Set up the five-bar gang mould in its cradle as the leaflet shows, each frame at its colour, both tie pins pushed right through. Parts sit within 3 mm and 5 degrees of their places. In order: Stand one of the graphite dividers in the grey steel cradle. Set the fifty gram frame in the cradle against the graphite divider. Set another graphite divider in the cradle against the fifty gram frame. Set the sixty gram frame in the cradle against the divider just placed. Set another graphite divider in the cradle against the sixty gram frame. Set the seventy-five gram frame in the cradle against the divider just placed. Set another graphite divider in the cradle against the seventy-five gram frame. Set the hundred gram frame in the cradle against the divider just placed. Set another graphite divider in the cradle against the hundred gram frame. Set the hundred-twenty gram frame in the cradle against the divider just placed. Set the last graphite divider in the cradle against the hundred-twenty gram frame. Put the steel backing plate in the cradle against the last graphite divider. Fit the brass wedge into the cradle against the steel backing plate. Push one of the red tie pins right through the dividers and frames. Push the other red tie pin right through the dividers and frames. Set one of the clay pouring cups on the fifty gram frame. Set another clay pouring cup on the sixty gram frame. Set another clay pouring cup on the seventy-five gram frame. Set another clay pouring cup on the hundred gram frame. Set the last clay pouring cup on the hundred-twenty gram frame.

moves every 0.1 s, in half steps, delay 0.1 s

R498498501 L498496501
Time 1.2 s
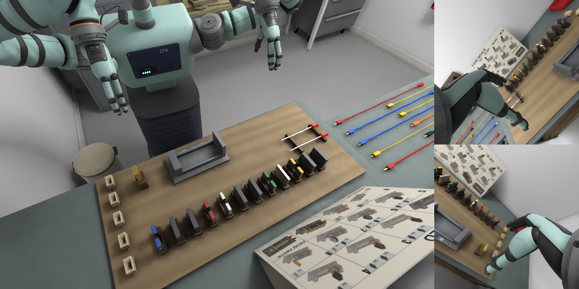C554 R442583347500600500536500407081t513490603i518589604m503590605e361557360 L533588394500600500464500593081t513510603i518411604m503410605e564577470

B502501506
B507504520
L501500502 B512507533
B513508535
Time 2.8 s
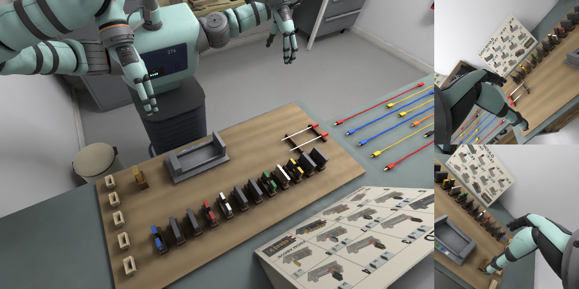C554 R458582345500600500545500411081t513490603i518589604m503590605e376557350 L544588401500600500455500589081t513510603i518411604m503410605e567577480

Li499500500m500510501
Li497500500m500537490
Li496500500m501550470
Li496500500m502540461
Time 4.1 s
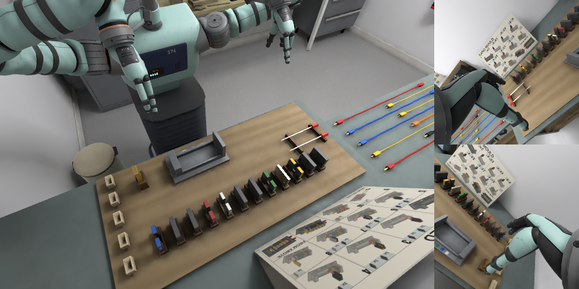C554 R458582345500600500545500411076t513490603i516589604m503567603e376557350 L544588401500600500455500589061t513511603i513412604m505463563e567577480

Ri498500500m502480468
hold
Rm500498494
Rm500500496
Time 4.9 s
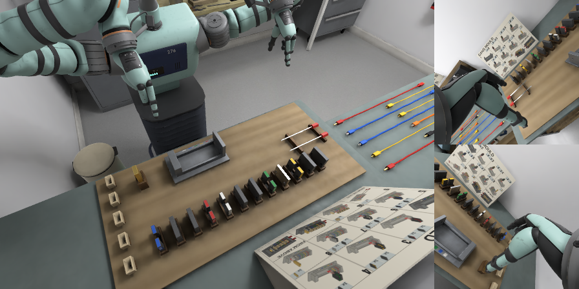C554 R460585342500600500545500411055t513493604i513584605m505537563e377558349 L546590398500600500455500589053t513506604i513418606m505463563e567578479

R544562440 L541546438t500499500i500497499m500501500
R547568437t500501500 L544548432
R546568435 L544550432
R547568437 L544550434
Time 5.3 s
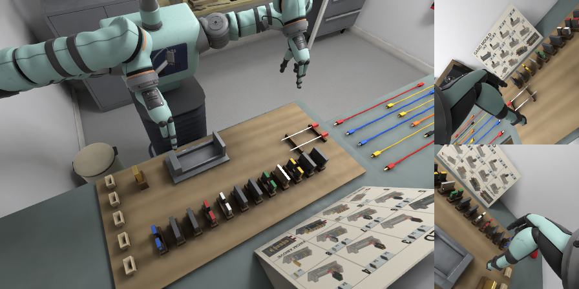C554 R470600329499600500545501411053t513495604i513584605m505537563e384565344 L556601384499600501455499589050t513504604i513420607m505464563e571585470

R545568438 L544550434m500499500
R545568438 L543550432
R546568435 L543550432
R547568437 L544550432e494556438
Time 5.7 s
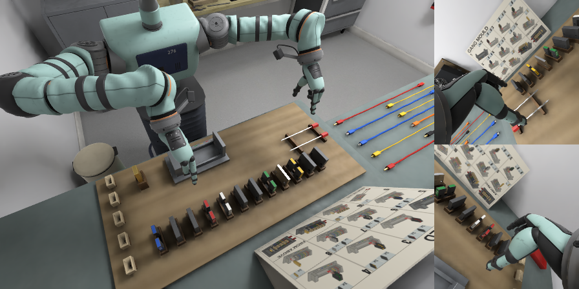C554 R481615315499600501545501411053t513495604i513584605m505537563e394575339 L566613369499600501455499589051t513505604i513420606m505463562e572595458

R544570440 L544550432
R539572448 L544552432
R528566462 L540552436
R514552478e522548496 L535554445498498496500
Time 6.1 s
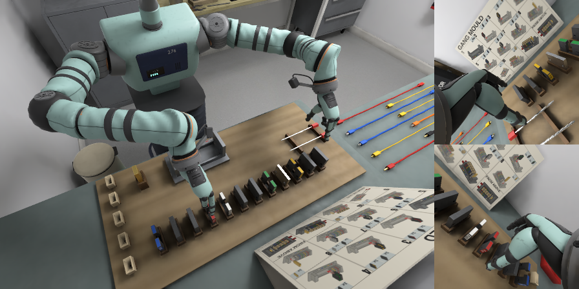C554 R491631302499600501545501411053t513495604i513584605m505537563e405585337 L576625354499600501455499589051t513505604i513420606m505463563e571606446

R505532491 L526550458
R499512498 L513538476
L504522489497500499500
L499508498
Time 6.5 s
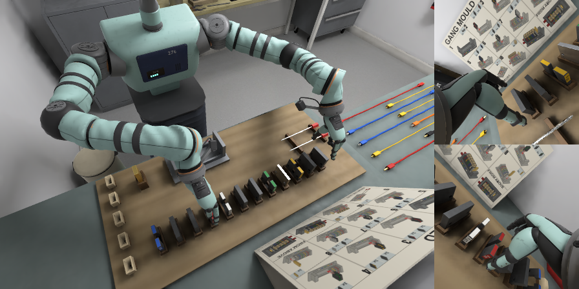C554 R492638300500600500545500411053t513495604i513584605m505537563e408592337 L582636346500600501454499589051t513505604i513420606m505463563e568612438

hold
hold
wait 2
R497496504
R495494504 L495492504
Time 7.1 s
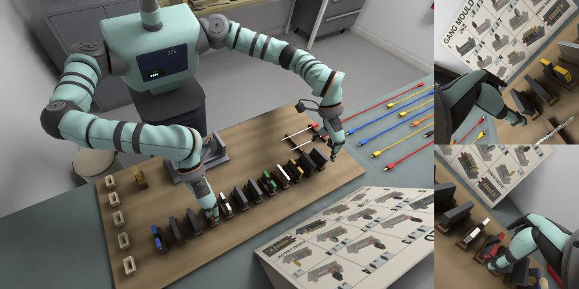C554 R492638300500600500545500411053t513495604i513584605m505537563e408592337 L582637346500600500454500589051t513505604i513420606m505463563e568613438

hold
L496494502
hold
hold
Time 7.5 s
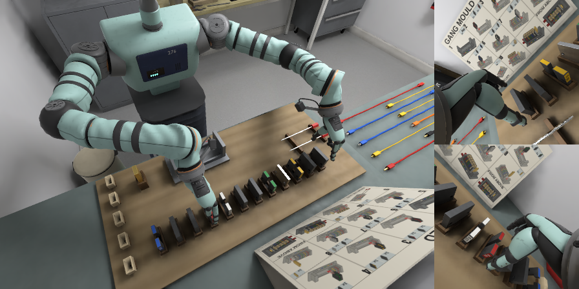C554 R492637300500600500545500411053t513495604i513584605m505537563e407591337 L581636346500600500454500589051t513505604i513420606m505463563e568613438

L498512501t500495500i500498499
L500526500t500489500i500504499
L499532498t500487500i500506499
R498496501 L499528498t500488500
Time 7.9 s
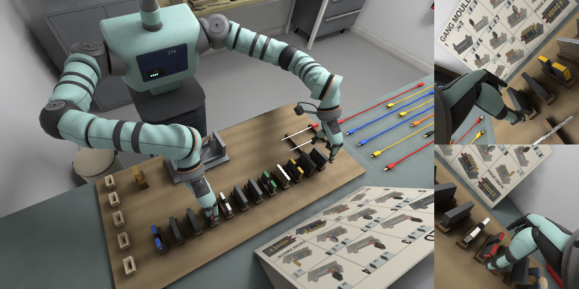C554 R492637300500600500545500411053t513495604i513584605m505537563e407591337 L582639346500600500454500589046t513501604i513421607m505463563e568615438

L498514501t500495500i500506499
Li500499500
L498498501t500491500i500506501m500500498
Lt500485499i500512500m500500497
Lt501483499i501515500
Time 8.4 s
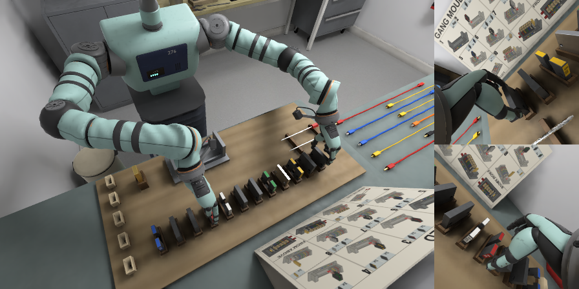C554 R492637300500600500545500411053t513495604i513584605m505537563e407591337 L582644345500600500454500589036t513493604i513426606m505463562e567617439

Lt501483498i501515499m500500497
Lt501482498m500500497
hold
Lm500500497
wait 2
Lt501483498m500500498
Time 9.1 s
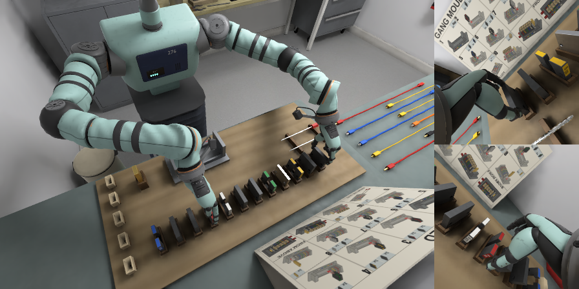C554 R492637300500600500545500411053t513495604i513584605m505537563e407591337 L582644345500600500454500589035t513492604i513427606m505463556e567617439

hold
L498494501
L498478501m500499498
L496456502
L492426502
L486406503
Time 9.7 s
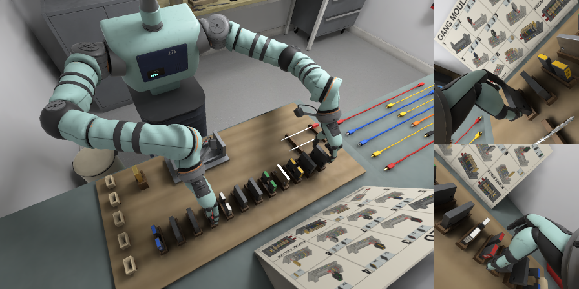C554 R492637300500600500545500411053t513495604i513584605m505537563e407591337 L582640345500600500454500589035t513492604i513427606m505462553e567615438

L456414506
L423434511502500499500
L403460512503500501500
L393484512504500503500
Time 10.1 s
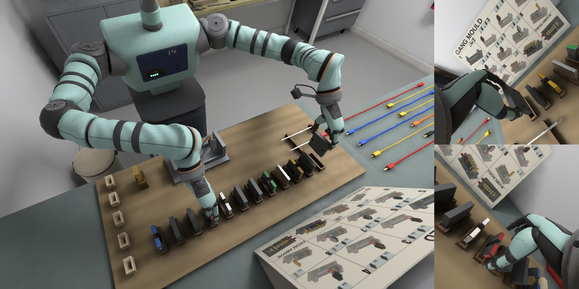C554 R492637300500600500545500411053t513495604i513584605m505537563e407591337 L573623346500600500454500589035t513492604i513427606m505462553e568607436

L389496514504500503500
L389498514504500503500
L386498513506500504500
L386498513
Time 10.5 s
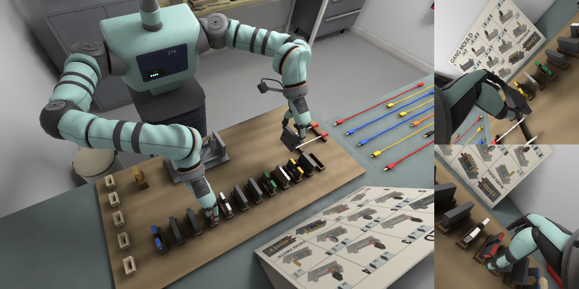C554 R492637300500600500545500411053t513495604i513584605m505537563e407591337 L550621349499600502454498589035t513492604i513427606m505462553e567603433

L386498513504502505500
L386498513504502505500
L389498514504500503500
L391496513504500503500e463478447
